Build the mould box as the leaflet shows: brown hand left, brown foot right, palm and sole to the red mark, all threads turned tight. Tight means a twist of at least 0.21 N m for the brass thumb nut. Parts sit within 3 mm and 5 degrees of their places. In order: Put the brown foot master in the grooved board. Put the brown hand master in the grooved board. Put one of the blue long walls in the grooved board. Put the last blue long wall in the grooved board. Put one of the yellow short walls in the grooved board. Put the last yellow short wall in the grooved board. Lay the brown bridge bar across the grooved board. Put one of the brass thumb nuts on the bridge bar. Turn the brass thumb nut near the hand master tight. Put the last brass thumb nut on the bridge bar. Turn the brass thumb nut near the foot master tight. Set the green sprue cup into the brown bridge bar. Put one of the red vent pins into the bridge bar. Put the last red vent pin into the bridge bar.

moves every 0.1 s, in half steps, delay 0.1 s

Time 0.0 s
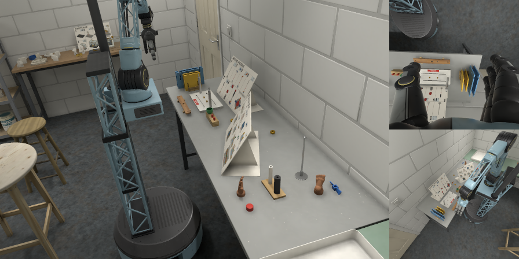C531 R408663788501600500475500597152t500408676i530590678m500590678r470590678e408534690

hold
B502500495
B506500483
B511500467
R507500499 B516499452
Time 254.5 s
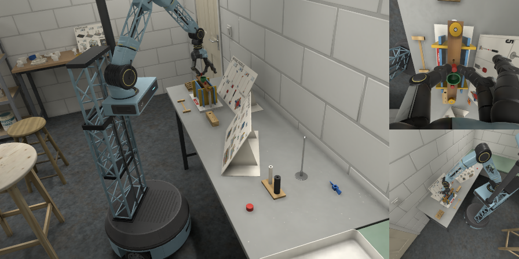C531 R490704777502600502597497526008t500483676i530595676m500515678r470595676e430552719

R500508500
R499506499
R499498499
hold
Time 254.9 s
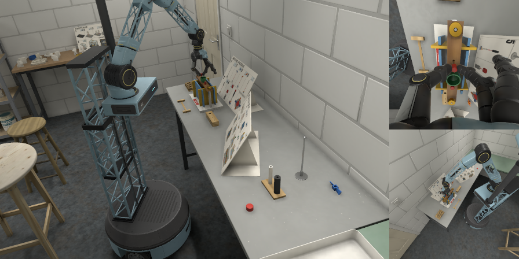C531 R490704777502600502597497526008t500484676i530595676m500515678r470595676e430553719

hold
hold
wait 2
R499488499
R499476499
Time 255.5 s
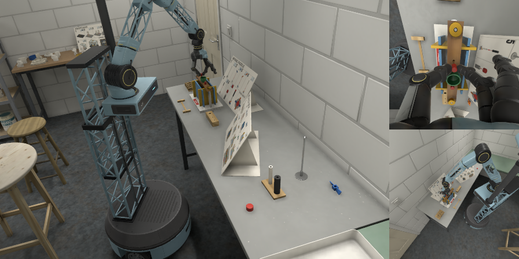C531 R490704777502600502597497526008t500484676i530595676m500515678r470595676e430553719

R500480500
hold
hold
hold
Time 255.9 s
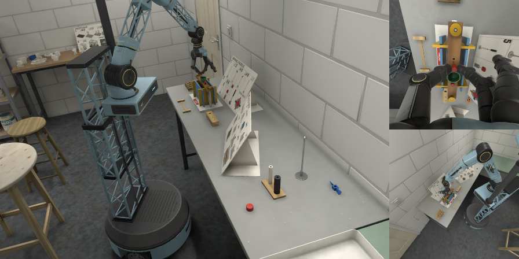C531 R490701777502600502597497526008t500484676i530595676m500515678r470595676e429551718

hold
hold
hold
R499502499503500500500
R499506499
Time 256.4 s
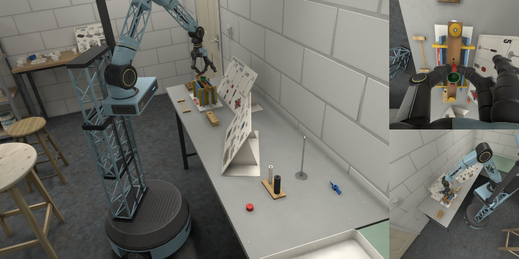C531 R490701777502600502597497526008t500484676i530595676m500515678r470595676e429551718

R499510499503500497500
R499512499
R499508499
R500508500
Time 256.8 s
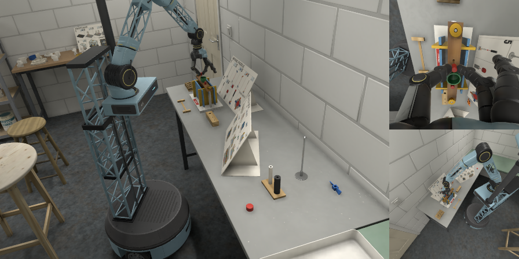C531 R490703777503600504596496526008t500484676i530595676m500515678r470595676e429552718

R500508500
R500506500
R499506499
R499510499
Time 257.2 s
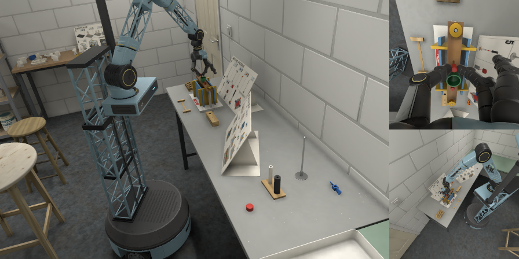C531 R490705777503600504596496526008t500484676i530595676m500515678r470595676e430552718

R500512500
R501512499
R501510499
R499510499
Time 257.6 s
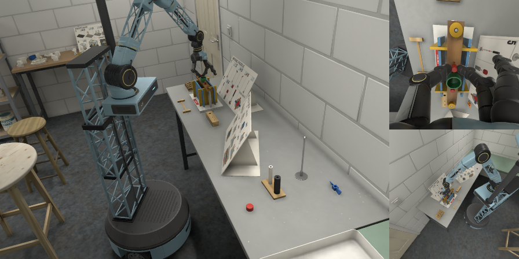C531 R490707777503600504596496526008t500484676i530595676m500515678r470595676e431553719

R500510500
R500510500
R499510499
R499512499
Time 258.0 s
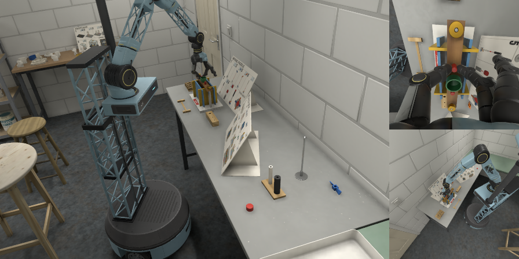C531 R490710777503600504596496526008t500484676i530595676m500515678r470595676e432555720

R501512499
R501508499
hold
R500500500
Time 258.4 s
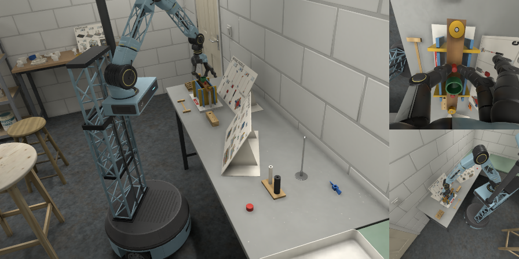C531 R490712777503600504596496526008t500484675i530595676m500515678r470595676e433556721

hold
hold
hold
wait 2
R500498497t500507498m500488496
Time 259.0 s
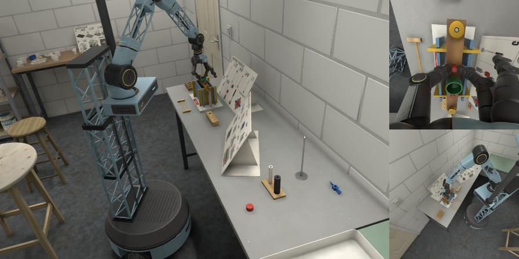C531 R490712777503600504596496526008t500484675i530595676m500515678r470595676e433556721

Rt500501500m500498500
Rt500499500m500501500
hold
Rt500499499m500500499
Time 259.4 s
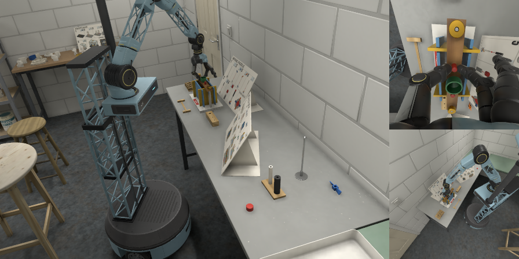C531 R490711777503600504596496526011t500483676i530595676m500517679r470595676e433555721

Rm500500499
Rt500496499m500504499
Rt500491500i500513493m500508499r500513493
Ri500519490m500507500r500517491
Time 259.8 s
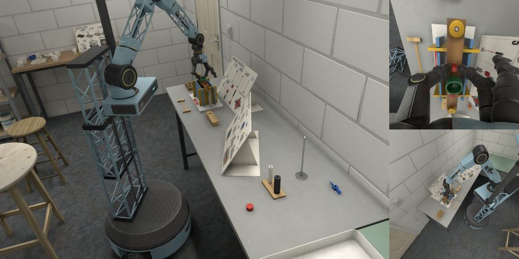C531 R490711777503600504596496526014t500481675i530595676m500518678r470595676e433555721

R500494500t500495500i500523486m500504500r500520487
R500476500t500499500i500514490r500516489
R500454500i500510492m500499500r500513490
R499430499499500501500i500508493
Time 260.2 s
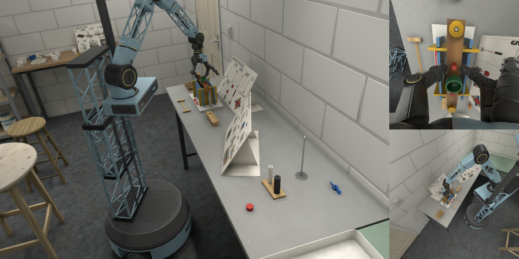C531 R490709777503600504596496526027t500474675i530617664m500524678r470616664e432554720

R500414500497500503500i500508493r500504497
R501404501496500504500i500505496
R500404500496500504500
R500422500496500504500
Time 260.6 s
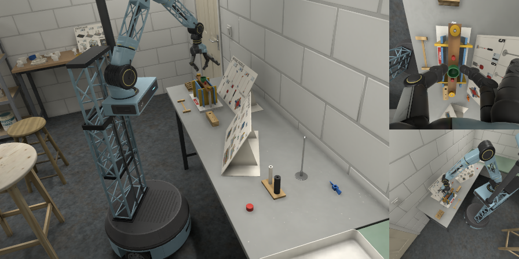C531 R490692777502600502597497526026t500474675i530624658m500523678r470623658e426547713

R499448499
R500476500
hold
hold
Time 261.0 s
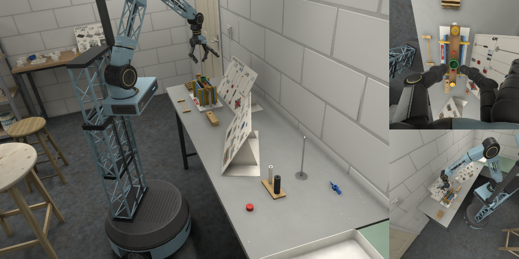C531 R490679777501600501597499526026t500474675i530625657m500523678r470624657e423544709

hold
R500500500
hold
hold
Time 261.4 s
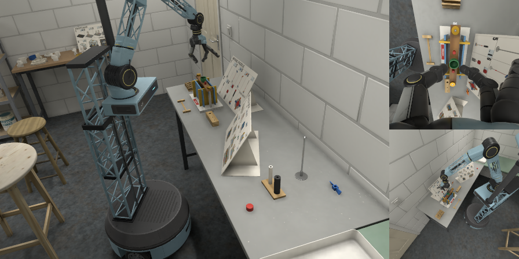C531 R490680777500600500597500526026t500474675i530625657m500523678r470624657e423544709

hold
hold
hold
hold
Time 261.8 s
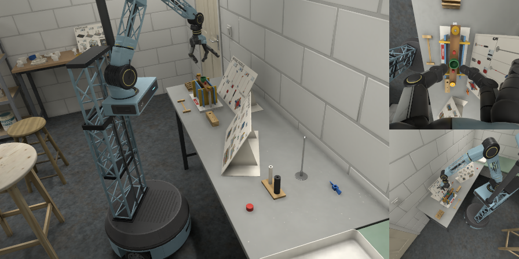C531 R490680777500600500597500526026t500474675i530625657m500523678r470624657e423544709

hold
hold
hold
hold
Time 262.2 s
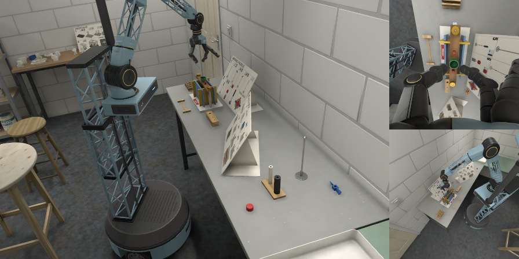C531 R490680777500600500597500526026t500474675i530625657m500523678r470624657e423544709

done
